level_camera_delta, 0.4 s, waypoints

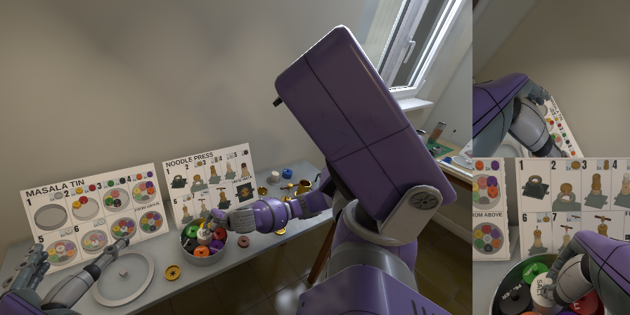R -76 697 544, -53 84 -10, -19 1 98, 3, tips 15 34 124, 16 58 125, 7 45 63, -10 43 55. L -209 298 190, -8 18 98, 99 -10 10, 96, tips 15 12 123, 21 -106 124, 4 -106 125, -13 -107 122. Base. Camera 1631, 3 55 84, 100 -6 0

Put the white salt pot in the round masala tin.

R500510500500500500498t501514495i502488496m500500500r500500500 L500499500500500500500 B500500500
